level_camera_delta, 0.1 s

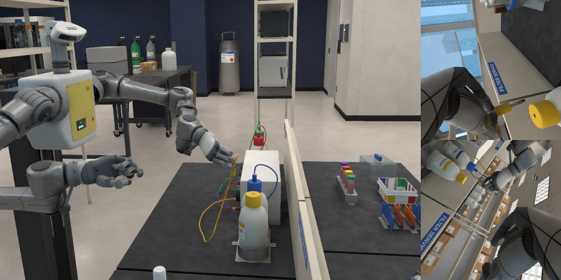R -203 363 963, 89 2 -46, 46 -10 88, 19, tips 16 26 122, 17 75 123, 7 47 80, -11 44 71. L 70 444 1273, 86 50 -8, 6 6 100, 0, tips 18 -42 122, 19 -60 124, 7 -48 68, -11 -47 60. Base. Camera 772, -1 27 96, 100 3 0

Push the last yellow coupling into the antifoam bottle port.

R500500500500500500499t500501500i500500500m500500500r500500500 L548505490506508490500t501488495i502512494m500501500r500501500 B500500500
